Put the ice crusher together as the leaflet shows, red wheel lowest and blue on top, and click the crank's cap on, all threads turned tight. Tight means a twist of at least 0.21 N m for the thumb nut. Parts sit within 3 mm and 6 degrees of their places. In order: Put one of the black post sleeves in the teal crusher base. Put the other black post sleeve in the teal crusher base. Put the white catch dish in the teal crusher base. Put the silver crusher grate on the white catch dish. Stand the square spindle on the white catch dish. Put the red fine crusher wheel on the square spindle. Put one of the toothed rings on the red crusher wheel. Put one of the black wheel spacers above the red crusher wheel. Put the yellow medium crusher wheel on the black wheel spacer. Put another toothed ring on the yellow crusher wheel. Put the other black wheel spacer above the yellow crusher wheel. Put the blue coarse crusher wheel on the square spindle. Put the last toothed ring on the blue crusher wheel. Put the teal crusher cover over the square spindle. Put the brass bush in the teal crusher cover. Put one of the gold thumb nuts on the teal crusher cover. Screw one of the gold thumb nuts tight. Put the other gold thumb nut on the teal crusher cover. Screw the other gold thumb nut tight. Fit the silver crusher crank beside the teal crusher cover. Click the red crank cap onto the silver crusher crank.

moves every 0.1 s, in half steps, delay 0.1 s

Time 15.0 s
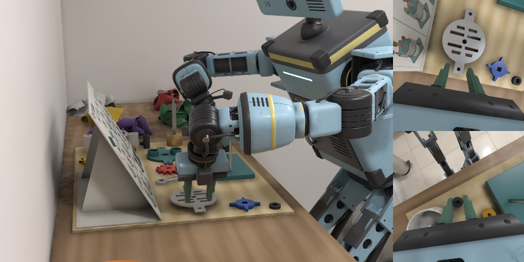C515 R526635693548587497493501400020e502582772 L502631563492591541598500520040e583576547

hold
hold
R500468500
R500432497
R499408486
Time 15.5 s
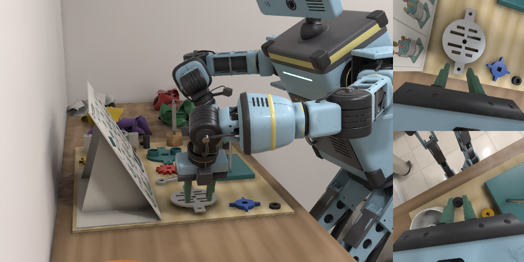C515 R526630693548588497493500400020e502581772 L502631563492591541598500520040e583576547

R502402469
R501414442 L500500500
R500432417
R502446396499500498500e478466391
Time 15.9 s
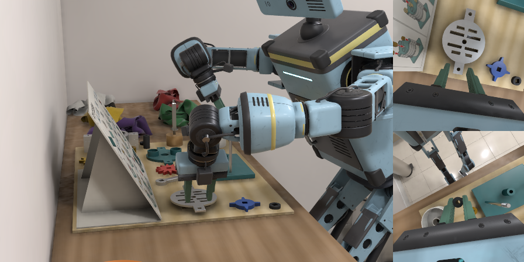C515 R526611683548588497493501400020e499573764 L502631563492591541598500520040e583576547

R501456382e485466381
R500462377e495472376
R500460377e505472381
R500460377e516470378
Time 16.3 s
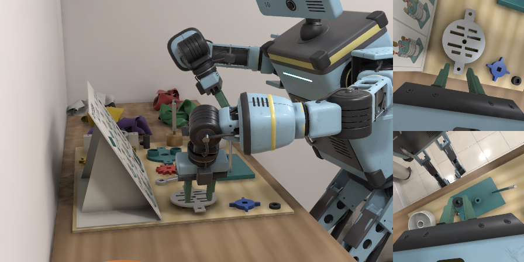C515 R526601658549587498493501400020e496566739 L502631563492591541598500520040e583577547

R499462378
R500470387
R501474404
R500502443
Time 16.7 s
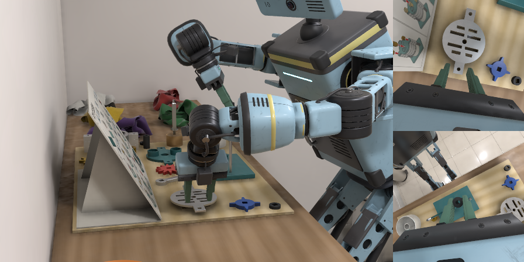C515 R527594633549587498493501400020e501560713 L502631563492591541598500520040e583577547

R497524480
R496524498
R497510500
R499504498
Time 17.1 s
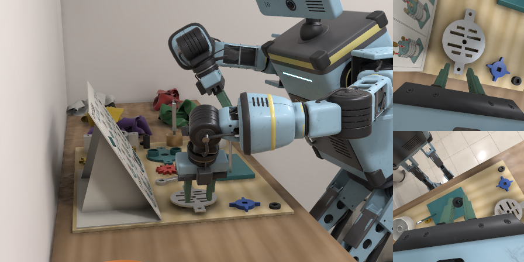C515 R526596628549587497493500400020e504561706 L502631563492591541598500520040e583577547

hold
hold
hold
R500508500502500499500
R500514500
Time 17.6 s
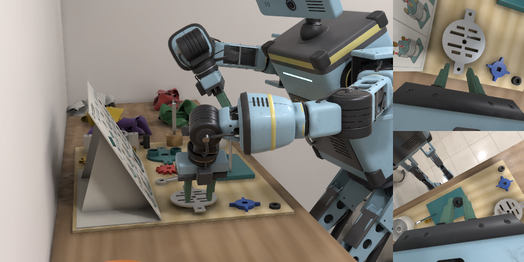C515 R526597628549587497493500400020e504562706 L502631563492591541598500520040e583577547

R500518500
R498516501
R500516503494500499500
R501514504490500497500
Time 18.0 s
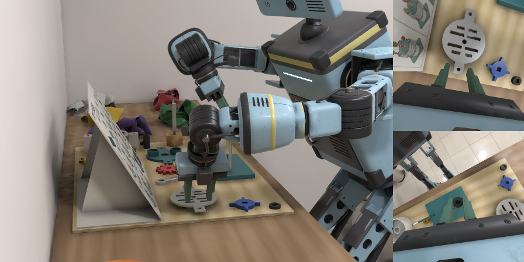C515 R526601628549587497493500400020e504564706 L502631563492591541598500520040e583577547

R498508504e493504520
R500504503497500500500
hold
R500500503500500500500
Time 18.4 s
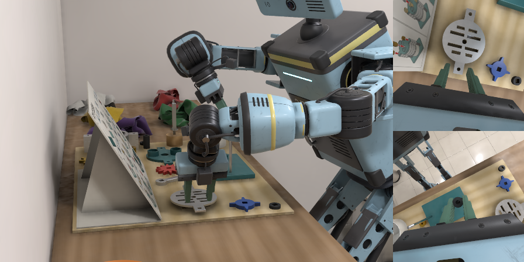C515 R526602628550586493493496400020e502565709 L502631563491591541598500520040e583577547

hold
hold
R500502500
R500506500
R500510503
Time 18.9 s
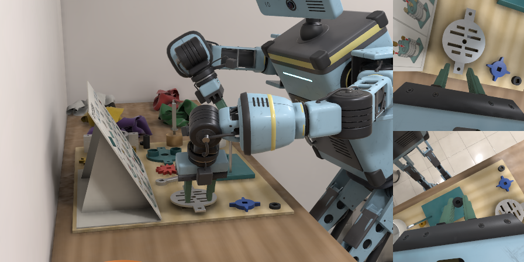C515 R526602628550586492493495400020e502565709 L502631563492591541598500520040e583577547

R500512503
R500512500506500501500
R500510497511500502500
hold
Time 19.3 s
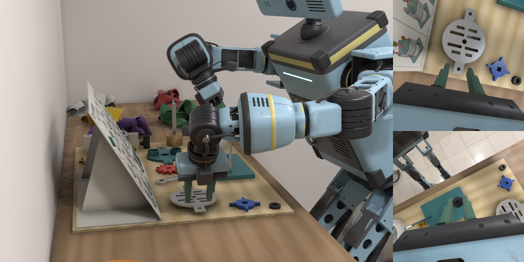C515 R526605628550586493493497400020e502566709 L502631563492591541598500520040e583577547

R500502497504500502500
hold
hold
hold
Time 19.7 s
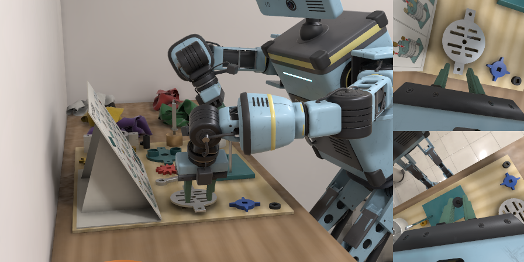C515 R526605628549587498493501400020e503566706 L502631563492591541598500520040e583577547

R500524500
R500550500
R500564500
R500564500
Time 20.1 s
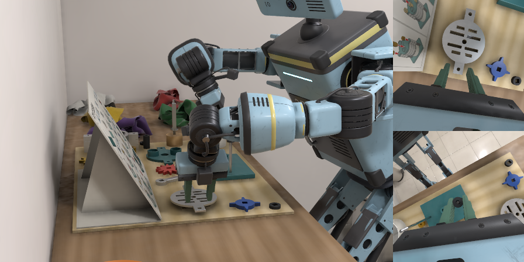C515 R526611628549587498493501400020e503569706 L502631563492591541598500520040e583577547

R500566500e498530501
R500564500e500528503
R500552500e501526504
R500542500e501522502
